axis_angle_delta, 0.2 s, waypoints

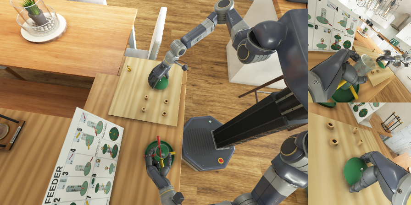R 449 -298 30, 0 0 -100, 87 49 0, 96, tips 15 -11 123, 21 105 124, 4 103 125, -12 104 121, -28 103 103. L 504 138 147, -37 -86 -34, -92 40 0, 55, tips 15 -11 125, 23 -82 126, 6 -80 126, -10 -40 66, -21 -39 60. Base. Camera 560 207 829, -7 -42 -91, -99 10 3

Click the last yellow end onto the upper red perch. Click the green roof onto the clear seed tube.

right thumb: 0.0 -0.1 0.0; index: 0.0 -0.1 0.0; middle: 0.0 -0.1 0.0; ring: 0.0 -0.5 0.0; little: 0.0 -0.1 0.1
left position: 0.0 0.0 0.0; gripper: 5.3; thumb: 0.0 0.1 0.0; index: 0.0 0.5 0.0; middle: 0.0 0.0 0.0; ring: 0.0 0.0 0.0; little: 0.1 0.1 0.0
base: 0.0 0.0 0.0
